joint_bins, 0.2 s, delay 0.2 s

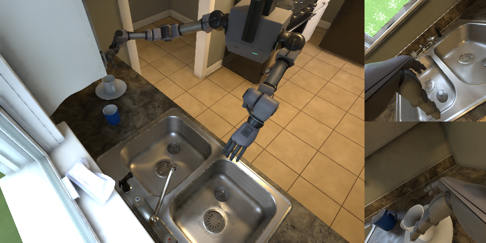R joints 33 61 48 105 -52 12, 580 -687 132, 60 68 -42, 75 -66 0, 96, tips 15 -12 123, 26 105 124, 5 106 125, -16 106 122, -40 102 103. L joints 52 -2 88 7 -103 -9, 655 233 180, 0 0 -100, -97 24 0, 96, tips 15 12 123, 26 -106 124, 5 -106 126, -16 -106 122, -40 -102 103. Torso joints 450. Base. Camera 1179 312 950, -51 -35 -78, -58 82 1

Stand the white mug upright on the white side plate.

128 132 134 127 127 136 255 128 128 128 128 128 128 128 128 128 128 128 128 128 128 128 128 128 128 128 128 128 255 128 128 128 128 128 128 128 128 128 128 128 128 128 128 128 128 128 128 128
